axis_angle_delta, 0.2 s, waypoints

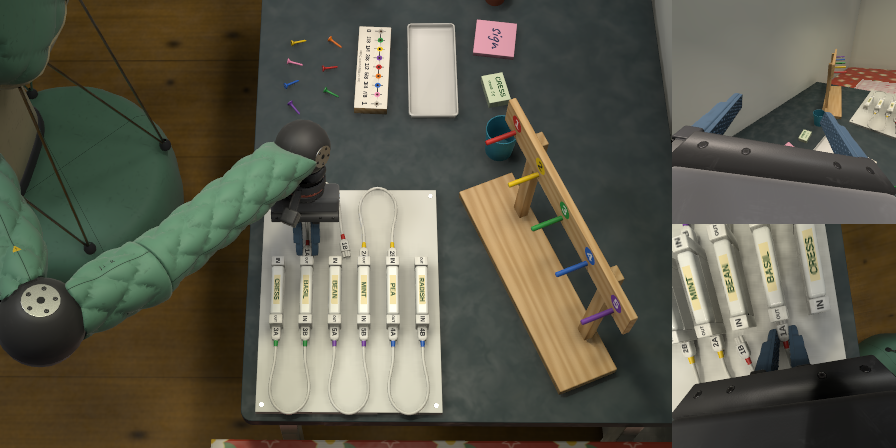R 696 -355 31, 7 -41 -91, -99 -16 0, 15. L 812 212 326, 81 -58 -8, -57 -74 -35, 110. Camera 920 -1088 1702, -10 42 -90, 98 17 -3

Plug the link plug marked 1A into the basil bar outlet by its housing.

right position: 0.2 -1.0 0.0; rotation: -0.92 -0.24 -0.30 0.7; gripper: 0.0
left position: 0.0 0.0 0.0; rotation: 0.38 -0.92 -0.10 0.1
